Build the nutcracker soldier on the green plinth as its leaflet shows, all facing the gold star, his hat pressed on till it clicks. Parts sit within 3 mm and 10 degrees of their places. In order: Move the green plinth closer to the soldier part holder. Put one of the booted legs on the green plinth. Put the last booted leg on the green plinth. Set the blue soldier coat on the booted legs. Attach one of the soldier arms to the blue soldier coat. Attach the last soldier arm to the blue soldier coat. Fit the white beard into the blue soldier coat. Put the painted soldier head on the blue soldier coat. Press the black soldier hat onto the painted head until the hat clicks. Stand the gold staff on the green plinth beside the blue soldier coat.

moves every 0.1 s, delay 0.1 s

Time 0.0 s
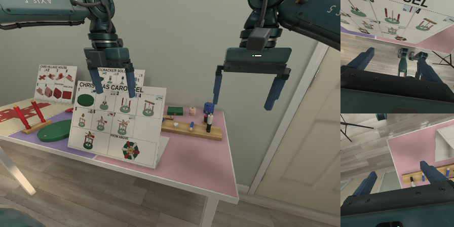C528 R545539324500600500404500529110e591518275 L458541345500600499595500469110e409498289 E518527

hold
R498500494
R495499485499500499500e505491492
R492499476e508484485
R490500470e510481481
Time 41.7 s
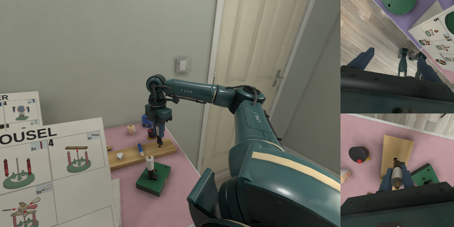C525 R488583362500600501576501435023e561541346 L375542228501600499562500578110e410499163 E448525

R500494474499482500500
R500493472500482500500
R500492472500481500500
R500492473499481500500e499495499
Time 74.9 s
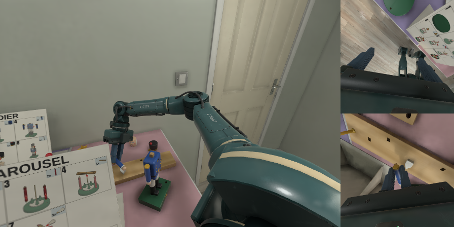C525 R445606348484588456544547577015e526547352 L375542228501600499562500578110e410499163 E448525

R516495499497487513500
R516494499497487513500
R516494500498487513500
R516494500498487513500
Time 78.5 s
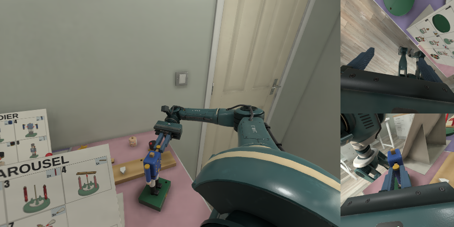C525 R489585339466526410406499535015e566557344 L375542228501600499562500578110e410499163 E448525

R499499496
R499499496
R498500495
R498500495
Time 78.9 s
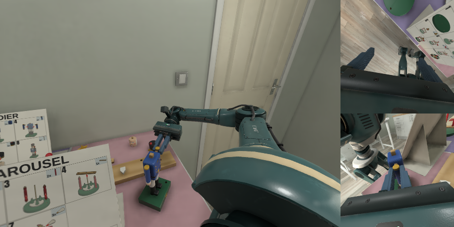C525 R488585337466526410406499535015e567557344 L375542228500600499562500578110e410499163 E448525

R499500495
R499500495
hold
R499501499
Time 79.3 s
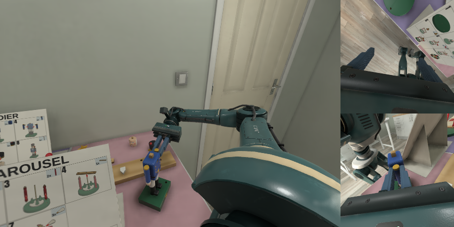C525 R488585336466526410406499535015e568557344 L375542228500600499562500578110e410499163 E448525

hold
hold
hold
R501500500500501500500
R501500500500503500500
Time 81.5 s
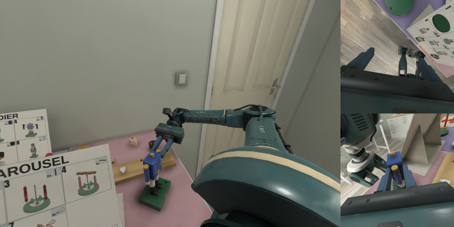C525 R488585335458526413410499543029e572555341 L375542228500600499562500578110e410499163 E448525

R505497511500500499500
R509494521500501497513
R508494522501503492500
R503496516501505487500
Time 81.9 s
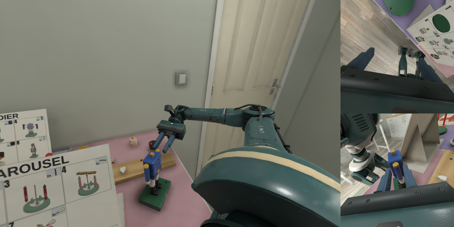C525 R491584342458529414411504545039e571555342 L375542228500600499562500578110e410499163 E448525

R498499513501506484500
R495502513500507483500
R492504511500508483500
R490506508501508483500
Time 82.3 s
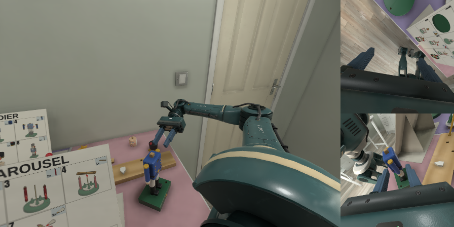C525 R489584347458539418419525554042e569555343 L375542228500600499562500578110e410499163 E448525

R488507505501509483500
R487508504500510483500
R487507503500510484500
R487507502501510484500e493496504 Le501500500
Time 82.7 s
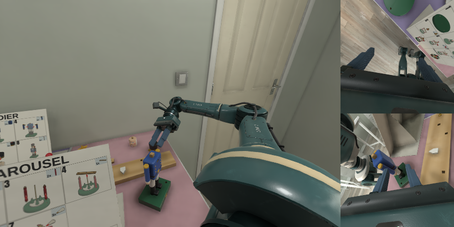C525 R484587349458550424436543564042e566555344 L375542228500600499562500578110e410499163 E448525

R487507501501510484500
R487507501500510484500
R487508500500510484500
R487507500501511484500
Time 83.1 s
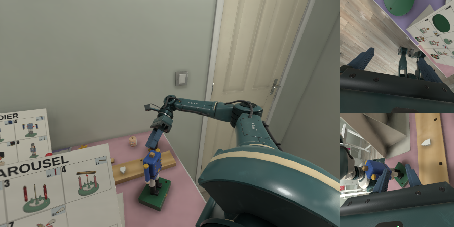C525 R478590349461561431458555572042e563554346 L375541228501600499562500578110e410498163 E448525

R487506500501512485500
R487506500500512485500
R487506499500511485500
R488506499501511485500
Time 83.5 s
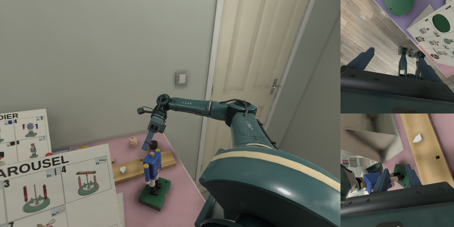C525 R473593349465570437484561577042e558553348 L375541228500600499562500578110e410498163 E448525

R488506499501512485500
R488506499501513485500
R488506499501512485500
R488505499501512486500
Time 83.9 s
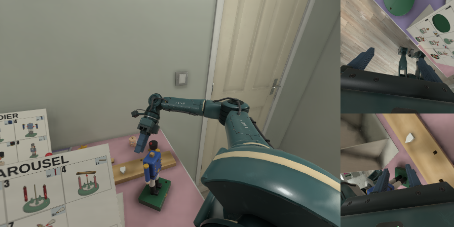C525 R467595349471578444512561579042e553552349 L375541228500600499562500578110e410498163 E448525

R488505499502513486500
R488506499502513486500
R488505499502513486500e483492503
R488505500502512486500
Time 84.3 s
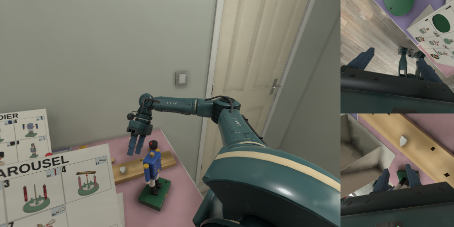C525 R462598348478585451539553575042e546550351 L375541228500600499562500578110e410498163 E448525

R488505500503513486500
R488506499503513486500
R488505499503513486500
R488505500504513486500
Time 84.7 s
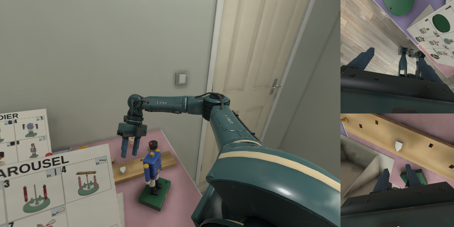C525 R457600348487590458563540567042e537548352 L375542228500600499562500578110e410498163 E448525

R488506500505513487500
R489506500505513488500
R489506501505513488500
R489507501506513488500
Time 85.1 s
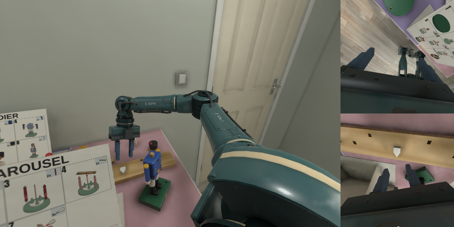C525 R452602348498594466581522555042e527546352 L375542228500600499562500578110e410498163 E448525

R491509501506513488500
R493510501506513489500
R496509502505510491500
R498508502504508493500
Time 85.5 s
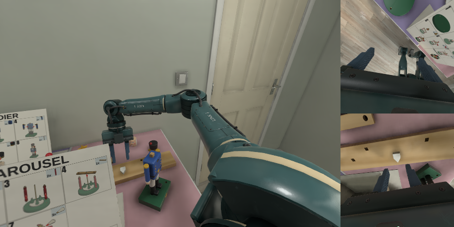C525 R449606349508596474591504541042e519545351 L375542228500600499562500578110e410498163 E448525

R499505501
R500502500501501499500
hold
hold
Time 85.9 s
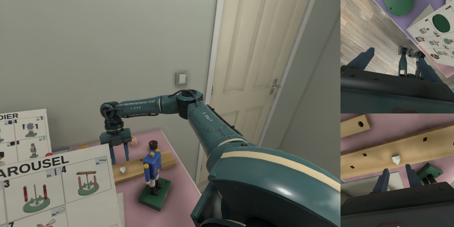C525 R449607349510596476593500537042e517545350 L375542228500600499562500578110e410498163 E448525

R500508500
R500517501
R500522501500499500500
R499522500500499500492
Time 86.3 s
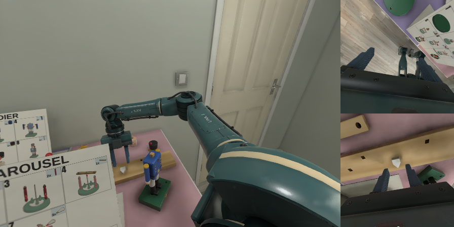C525 R449613349510596476593500538042e517547350 L375542228500600499562500578110e410498163 E448525

R500520499e497506500
R500516500e498502499
R500509500e498502500
hold
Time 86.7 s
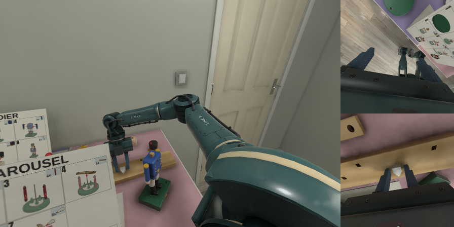C525 R449620349510596476592500538034e515549350 L375541228501600499562500578110e411498163 E448525

hold
R500501500500500500466
hold
hold
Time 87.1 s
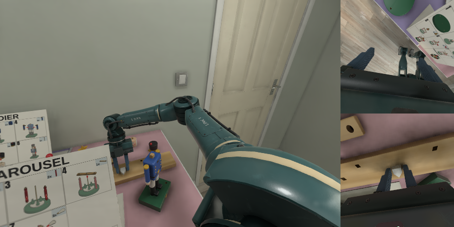C525 R449621349510596476593500538022e515550350 L375542228501600499562500578110e410499163 E448525

hold
hold
hold
R500491500
R500481500
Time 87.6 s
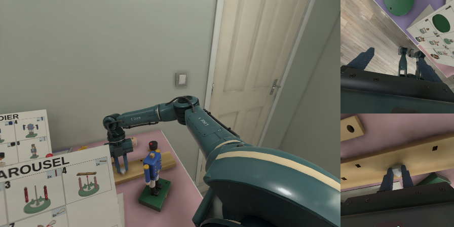C525 R449620349510596476592500538021e516550350 L375542228501600499562500578110e410499163 E448525

R500473500
R500471500
R500473500
R500478500
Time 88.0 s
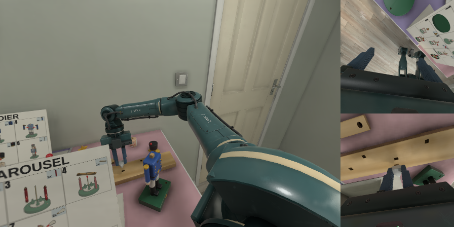C525 R449608349510597476593500538021e517545350 L375542228501600499562500578110e410499163 E448525

R500487500
hold
hold
hold
B500500498
